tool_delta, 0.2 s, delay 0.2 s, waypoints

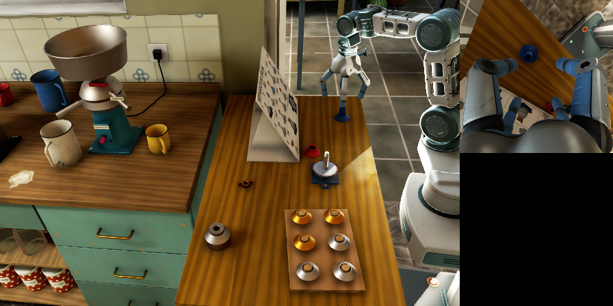R 359 776 1266, 0 100 -1, -21 -1 -98, 101, tips 0 -59 158, 62 0 158, 0 62 158, -62 0 158. Base. Camera 1769, -4 63 78, 100 7 0

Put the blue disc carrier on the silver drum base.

R516462543501500500469t500513500i482500500m500482500r518500500 B501500500
